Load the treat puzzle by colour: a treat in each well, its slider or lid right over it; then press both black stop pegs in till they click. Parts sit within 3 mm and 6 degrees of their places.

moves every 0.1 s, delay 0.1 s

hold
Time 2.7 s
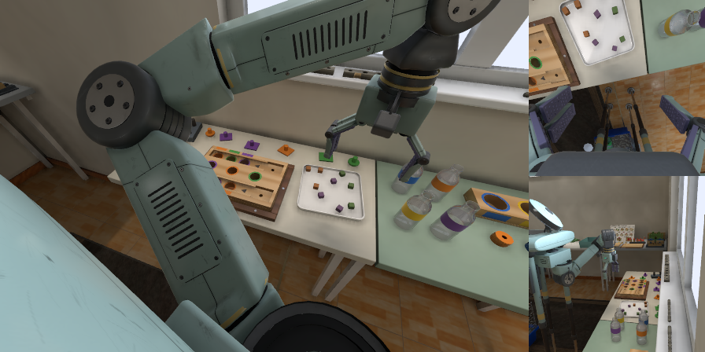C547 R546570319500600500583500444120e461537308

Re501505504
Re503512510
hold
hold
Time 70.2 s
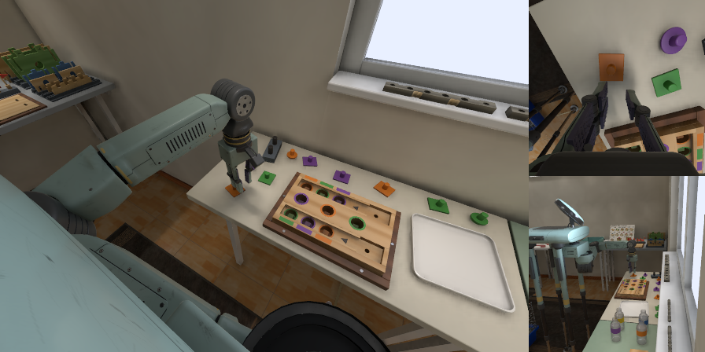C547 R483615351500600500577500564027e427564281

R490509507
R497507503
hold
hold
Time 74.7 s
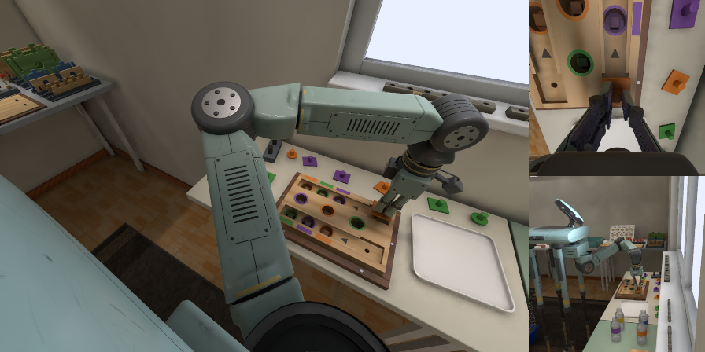C547 R576611324503600506552493585013e484551326

hold
R500500500
hold
R500501500
R499503500500501500500
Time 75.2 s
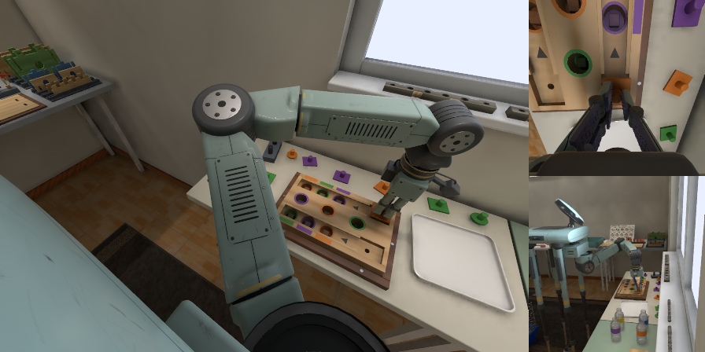C547 R576613324503600506552493585013e484552326

R499505500
R498504499
R499502498500500501500
R500501500497500502500
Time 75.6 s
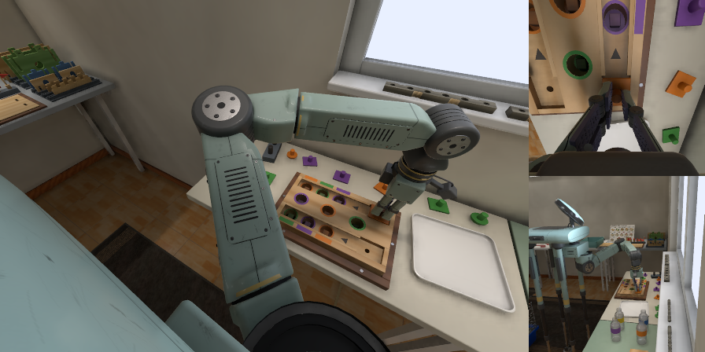C547 R576614324503600506553493585013e484552326

R501502501494500503500
R501504501495500503500
R500506501
R499505500
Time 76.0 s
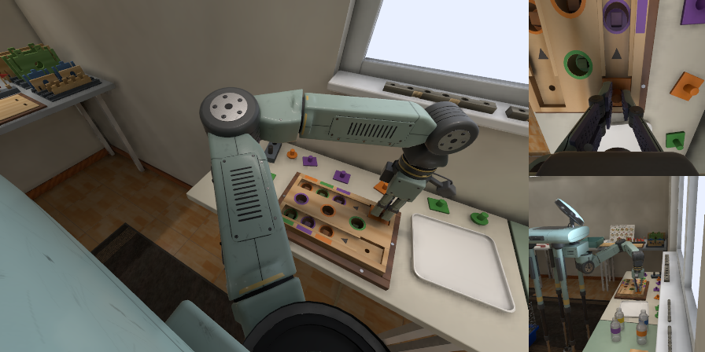C547 R576616324499600500553500585013e486554327

R499503501
R497502502
R495501503
R496501503
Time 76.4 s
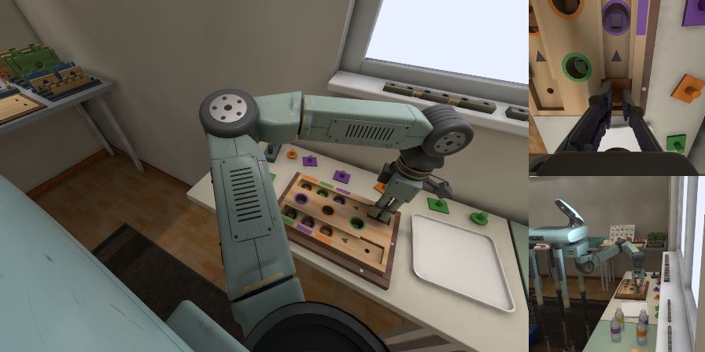C547 R575617325499600501553500585013e486554327

R498501501
hold
hold
R485501509
R470501517
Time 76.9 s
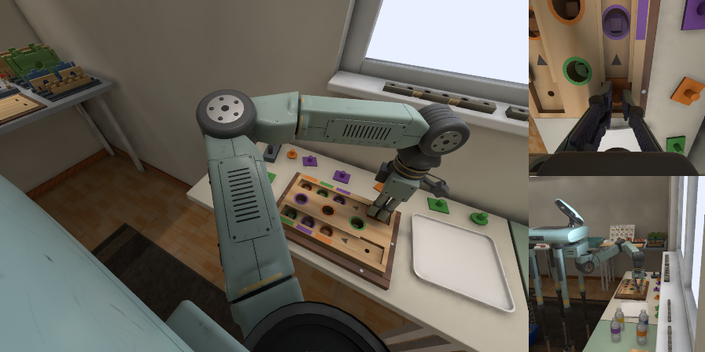C547 R574617325499600501553500585013e485554327

R462500522
R459500524
R458500525
R458500525
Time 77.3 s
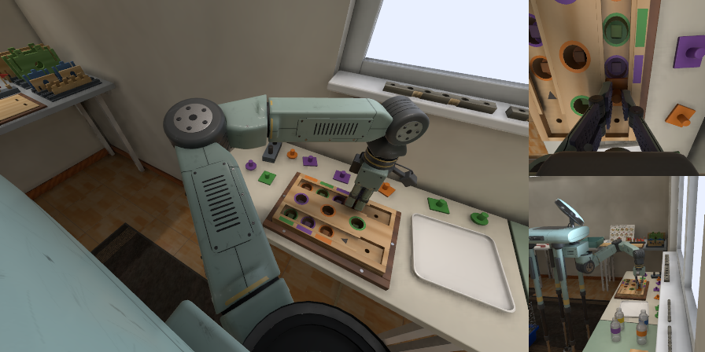C547 R560617334499600500553500585013e470556322

R458499525
R460499524
R464500521
R472500516
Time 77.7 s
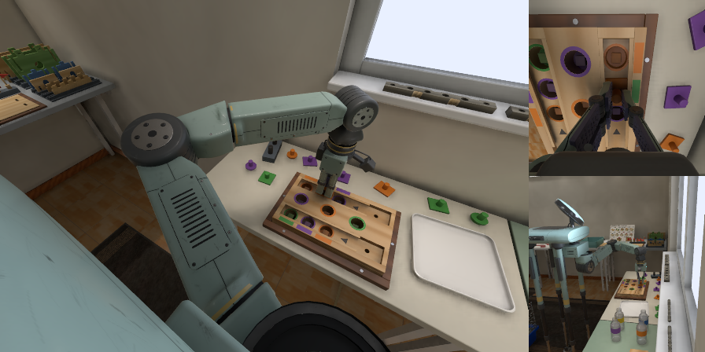C547 R544617344499600500553500585013e457559315

R480500512
R487500508
hold
R498500501
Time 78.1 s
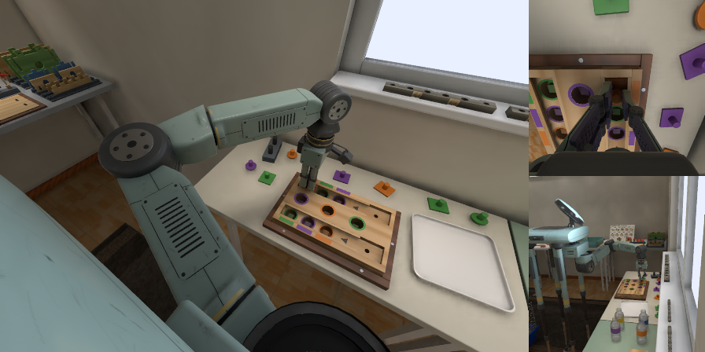C547 R532617351499600501553500585013e452560311

hold
hold
R500500500500500500510
hold
hold
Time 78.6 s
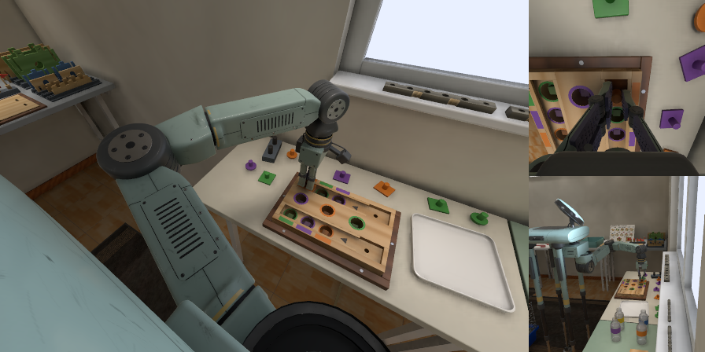C547 R532617351499600500553500585014e451560311

R500500500
hold
hold
R500493500500500500504
R499486500
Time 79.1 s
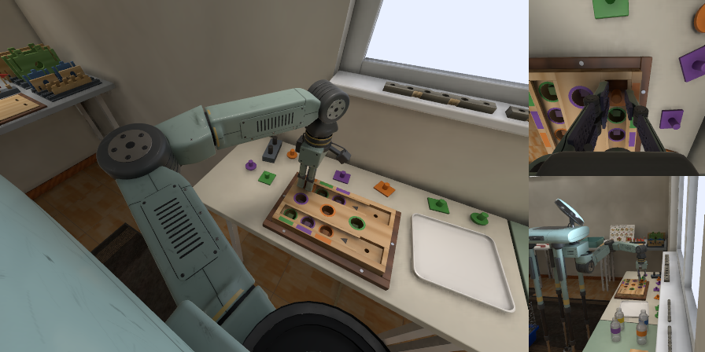C547 R532617351499600500553500585023e451560311

R494482503500499500500
R486482507
R473489514500498500500
R463497519500497500500
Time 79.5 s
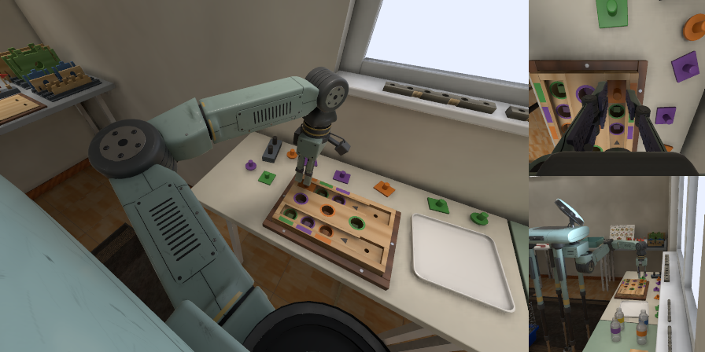C547 R529610353499600500552500585027e450557309

R457500522500496500500
R458502521500497500500
R461509519500497500500
R468517517500497500500
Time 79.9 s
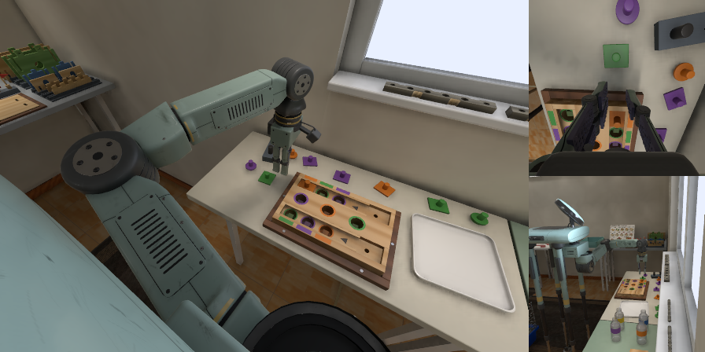C547 R512609362500600500548500588027e444559304

R481520511
R492518504
R498511500
hold
